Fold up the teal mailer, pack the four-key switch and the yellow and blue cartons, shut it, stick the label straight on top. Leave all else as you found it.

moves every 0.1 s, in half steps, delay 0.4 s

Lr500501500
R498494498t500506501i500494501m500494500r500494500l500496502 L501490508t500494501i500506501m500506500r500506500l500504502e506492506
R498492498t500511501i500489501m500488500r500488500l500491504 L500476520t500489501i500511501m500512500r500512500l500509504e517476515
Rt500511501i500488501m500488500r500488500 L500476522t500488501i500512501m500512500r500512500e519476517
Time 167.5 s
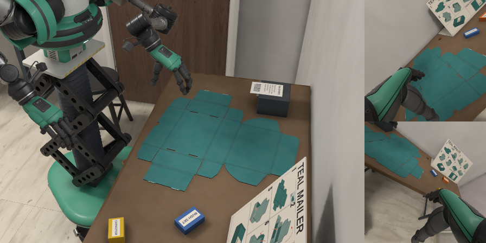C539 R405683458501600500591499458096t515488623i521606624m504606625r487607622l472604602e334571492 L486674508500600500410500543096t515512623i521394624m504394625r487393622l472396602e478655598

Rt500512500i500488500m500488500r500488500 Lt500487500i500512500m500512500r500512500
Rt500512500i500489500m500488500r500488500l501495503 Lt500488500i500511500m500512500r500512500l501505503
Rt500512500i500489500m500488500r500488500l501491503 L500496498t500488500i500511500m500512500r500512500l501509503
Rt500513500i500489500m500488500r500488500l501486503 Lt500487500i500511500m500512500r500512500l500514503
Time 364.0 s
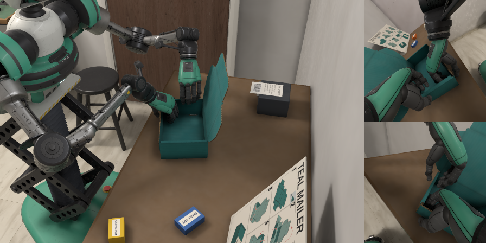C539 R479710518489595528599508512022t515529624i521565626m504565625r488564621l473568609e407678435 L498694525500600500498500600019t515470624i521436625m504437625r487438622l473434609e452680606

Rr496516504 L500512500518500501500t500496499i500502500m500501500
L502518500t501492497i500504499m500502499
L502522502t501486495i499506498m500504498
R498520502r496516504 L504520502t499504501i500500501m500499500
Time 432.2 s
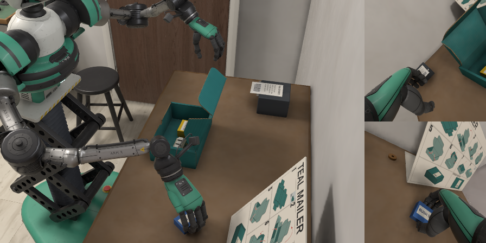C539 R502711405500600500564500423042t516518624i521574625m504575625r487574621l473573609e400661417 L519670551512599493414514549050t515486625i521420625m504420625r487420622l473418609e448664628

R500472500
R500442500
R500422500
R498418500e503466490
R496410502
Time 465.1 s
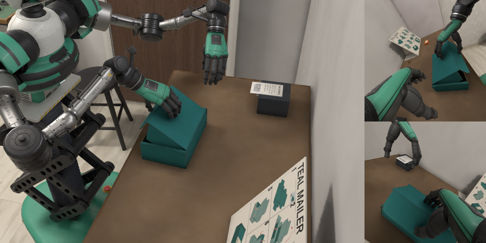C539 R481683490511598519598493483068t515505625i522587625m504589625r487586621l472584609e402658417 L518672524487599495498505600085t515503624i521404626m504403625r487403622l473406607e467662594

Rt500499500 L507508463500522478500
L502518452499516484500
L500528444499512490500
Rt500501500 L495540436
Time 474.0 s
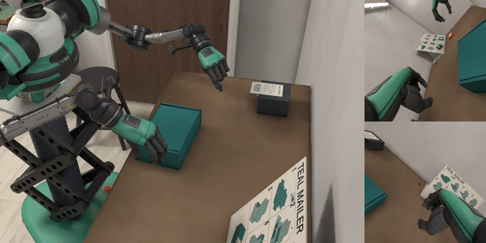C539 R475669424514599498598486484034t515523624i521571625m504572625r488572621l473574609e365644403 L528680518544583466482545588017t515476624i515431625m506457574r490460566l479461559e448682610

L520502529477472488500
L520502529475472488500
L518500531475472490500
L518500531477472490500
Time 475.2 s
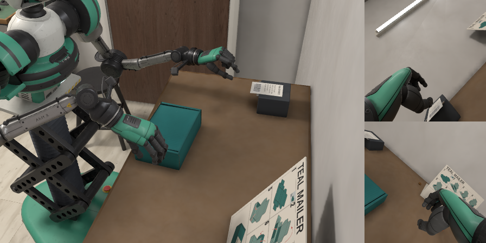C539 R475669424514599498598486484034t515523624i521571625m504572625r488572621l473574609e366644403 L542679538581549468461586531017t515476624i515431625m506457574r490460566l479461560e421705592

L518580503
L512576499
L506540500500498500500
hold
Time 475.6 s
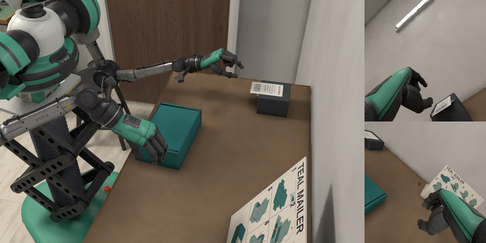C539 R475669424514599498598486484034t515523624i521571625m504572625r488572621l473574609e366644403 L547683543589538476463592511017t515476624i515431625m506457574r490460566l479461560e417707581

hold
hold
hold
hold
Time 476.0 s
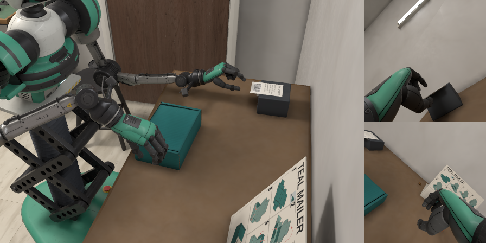C539 R475669424514599498598486484034t515523624i521571625m504572625r488572621l473574609e366644403 L549695544590537477464593509017t515476624i515431625m506457574r490460566l479461560e418707582

L500498500
hold
hold
hold
L512502497t500495500i499505500
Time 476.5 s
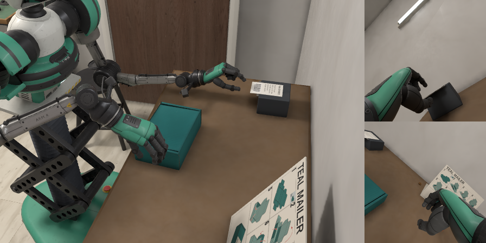C539 R475669424514599498598486484034t515523624i521571625m504572625r487572621l473574609e366644403 L549695544590538477463593509017t515476624i515431625m506457574r490460566l479461560e418707582

L522504496
L526506496t500495500i500505500
L526506496t500499500i500502500
L526506494t501495499i501506499m500500498r500500498l500500498
L526506494t500499500i500502500m501500500r500500499l500500499
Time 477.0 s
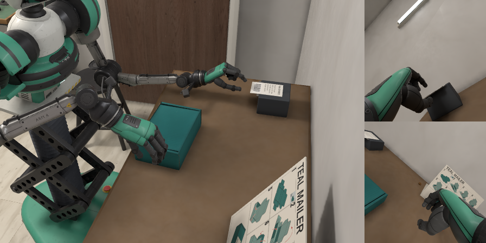C539 R475669424514599498598486484034t515523624i521571625m504572625r488572621l473574609e366644403 L552695543590538477463593509013t515473624i515434626m506457574r490460566l479461560e420706582

L526506494t500498499i500503499m501500500
L524506496t500496499i501504499m500500498r500500498l500500499
L514504499t500499500i500499500m499500501r500500501l500500501
L504500500t500501501
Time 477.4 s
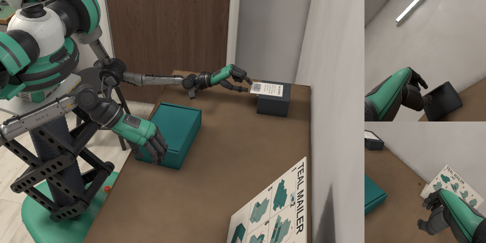C539 R475669424514599498598486484034t515523624i521571625m504572625r488572621l473574609e366644403 L557697542590538477463593509006t515469624i516439625m506457573r490460565l478461559e426705582

Lm500500502
Lt500499501i500501501
Lt500495500i500503500
Lt500494500i500505500
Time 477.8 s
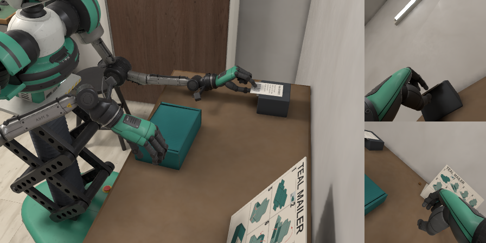C539 R475669424514599498598486484034t515523624i521571625m504572625r488572621l473574609e366644403 L561698542590538477463593509005t515468624i516439625m506457574r490460566l478461559e429703582

Lt500494500i501506500
Lt500495500
Lt500495500i501505500
Lt500495500i500501500
Lt500497498i500505498m500500499r500500499l501500499
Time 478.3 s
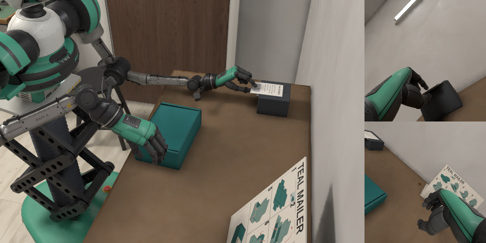C539 R475669424514599498598486484034t515523624i521571625m504572625r488572621l473574609e366644403 L561698542590538477463593509000t515464625i516442625m506457575r490460566l478461560e429703581

Lt500495497i501507497m500500497r500500497l501500497
Lt500495498i501509497
Lm500500497r500500497
L498498500t500494499i501508498m500500497r500500497l500500498
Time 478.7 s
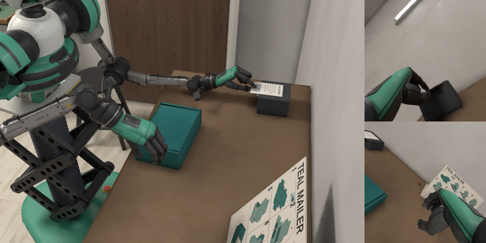C539 R475669424514599498598486484034t515523624i521571625m504572625r488572621l473574609e366644403 L560698542590538477463593509000t515460625i516444626m506457575r490460566l478461560e429703581

L498490500m500500497l500500498
L498480500m500500497r500499497l500499498
L496474502m500500497l500499498
L494470502
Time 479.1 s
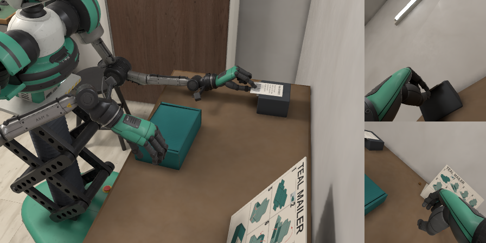C539 R475669424514599498598486484034t515523624i521571625m504572625r488572621l473574609e366644403 L561698542590538477464593509000t515459624i516445626m506456571r490460563l479461557e429703581

L494468502i501506498r500499499
R498498500 L494468500
L492466503
L488464503
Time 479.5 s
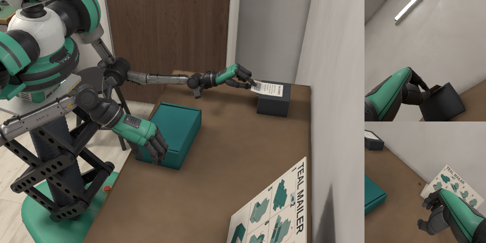C539 R475669424514599498598486484034t515523624i521571625m504572625r487572621l473574609e366644403 L560694542590538477463593509000t515459624i516447626m507456567r490459560l478460554e428704580

L484460505
L480456506
L478452506
L478456506
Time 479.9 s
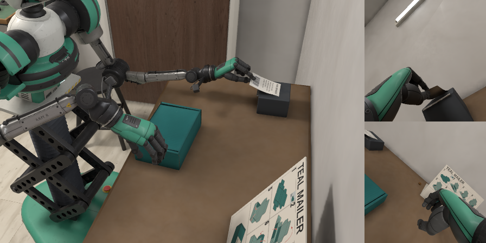C539 R475669424514599498598486484034t515523624i521571625m504572625r488572621l473574609e365644403 L559687542590538477463593509000t515459624i516447626m507456567r490458559l478460554e427704579

L486472505
hold
hold
L500500500
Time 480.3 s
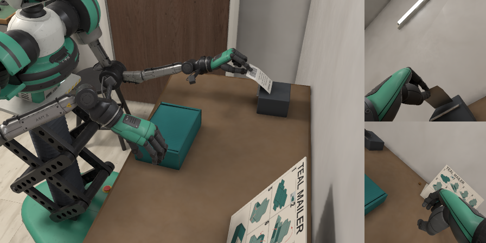C539 R475669424514599498598486484034t515523624i521571625m504572625r488572621l473574609e365644403 L554677543590538477463593509000t515459624i516447626m507456567r490458559l478460554e424705576

hold
B498497502
B494491506
B489484511
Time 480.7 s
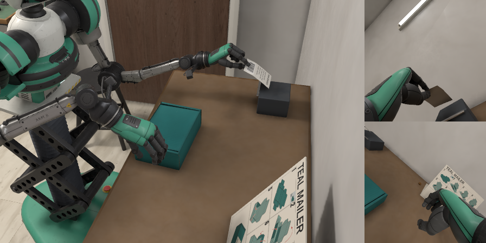C539 R475669424514599498598486484034t515523624i521571625m504572625r488572621l473574609e365644403 L553675544590538477463593509000t515459624i516447626m507456567r490458559l478460554e424705575

B485477516
B481471520
B478467523
Lt502495498 B476463525
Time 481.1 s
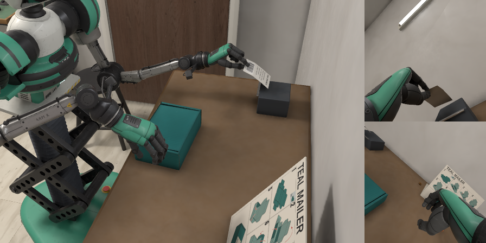C539 R474669424513599498598486485034t515523624i521571625m504572625r488572621l473574609e364644400 L551676544590538478463592508000t515459624i516447626m507456567r490458559l478460554e419705574

B474459527
B473457529
B472457530
B472457530
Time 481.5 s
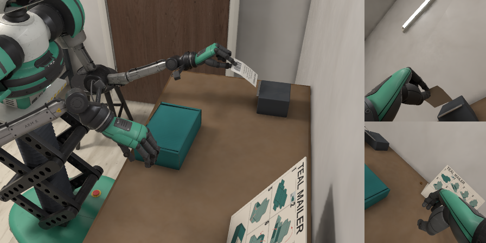C539 R468669420514599499599486491034t515523624i521571625m504572625r488572621l473574609e360644390 L538675546591538484463593506000t515459624i516447626m507456567r490458559l478460554e403705567

B473458528
B475461526
B478465524
B480470521
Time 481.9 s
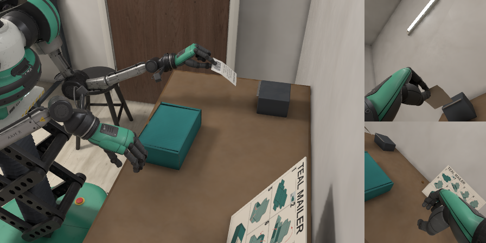C539 R460669416514599500599486500034t515523624i521571625m504572625r487572621l473574609e355644376 L519675546592538492462593503000t515459624i516447626m507456567r490458559l478460554e383705556

B484475517
B488481513
B492488509
B496495504
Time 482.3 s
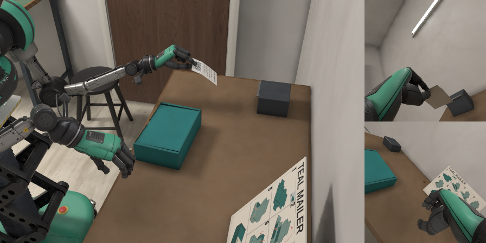C539 R454669411514599501599486507034t515523624i521571625m504572625r488572621l473574609e353644364 L502675545593538499462593500000t515459624i516447626m507456567r490458559l478460554e367705546

hold
hold
hold
hold
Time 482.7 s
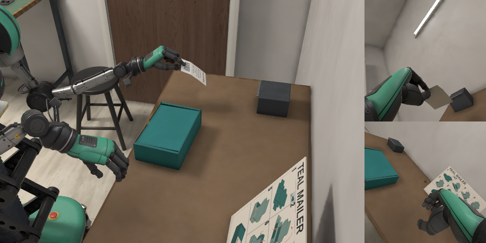C539 R451669408514599502598486511034t515523624i521571625m504572625r488572621l473574609e352644359 L495675545593538502462593499000t515459624i516447626m507456567r490458559l478460554e361705541

R518498527498486502500 L483494459498506500500
R539498557498472504500 L470490422498512500500
R550500570496466506500 L465490408498516500500
R550500570496466506500 L465490408496516500500e473506484
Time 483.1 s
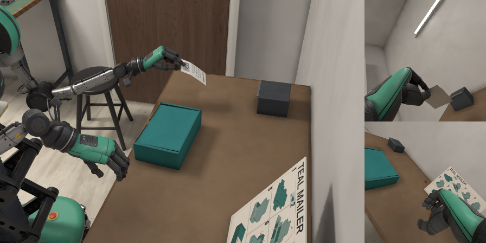C539 R451669409514599502598486511034t515523624i521571625m504572625r488572621l473574609e352644359 L495675545593538502462593499000t515459624i516447625m507456567r490458559l478460554e362705541

R548498571496466506500 L463490407496516500500e475506490
R545498569496466506500 L463488407496516500500e479506494
R545500569496466504500 L463490407496518500500e482504495
R547498569498466504500 L465488406496518500500e486502495
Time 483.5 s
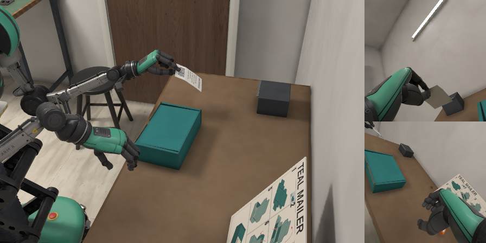C539 R459669420510600502595490530034t515523624i521571625m504572625r487572621l473574609e367649367 L489674529592538493462593501000t515459624i516447626m507456567r490458559l478460554e356707535

R547498567498466504500 L465490406496516500500e488502497
R547502567496466504500 L465490410498516500500e492502497
R543514567496468504500 L474496422498514500500e496500498
R537528567498470502500 L485506437498512500500e502500498
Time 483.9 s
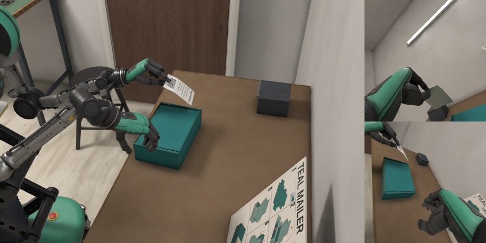C539 R469669435504600501584495553034t515523624i521571625m504572625r487572621l473574609e383649380 L481671509591538482462592503000t515459624i516447626m507456567r490458559l478460554e352708533

R533548566500470500500 L501522458e506500500
R529558560500474500500 L512534479e506500500
R517540537500484498500 L515536491e504498500
L510532497
